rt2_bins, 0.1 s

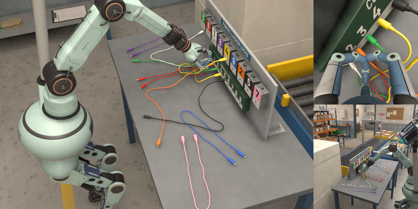R 647 35 914, 65 -17 -74, -76 -16 -63, 0, tips 0 -6 130, 8 4 134, -8 4 133. Base. Camera 71 -1322 2088, 16 70 -70, 96 -28 -6

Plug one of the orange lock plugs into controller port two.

0 131 128 128 128 127 128 255 128 128 128 128 128 128 128 128 128 128 128 128
